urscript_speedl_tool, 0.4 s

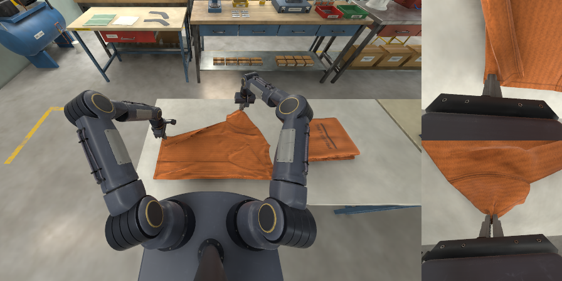R 195 666 655, 0 99 14, -100 0 1, 5. L -290 761 497, 0 100 0, 0 0 -100, 0. Base. Head 0 58. Camera 1578, 0 85 53, 100 0 0

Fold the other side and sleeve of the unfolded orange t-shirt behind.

speedl(in_tool([0.016, 0.000, -0.025, 0.00, 0.02, 0.00]), a=5) # right
rq_move(255) # right
speedl(in_tool([0.000, 0.000, 0.000, 0.00, 0.00, 0.00]), a=5) # left
rq_move(254) # left
set_base([0.000, 0.000, 0.000])
set_head([0.00, 0.00])
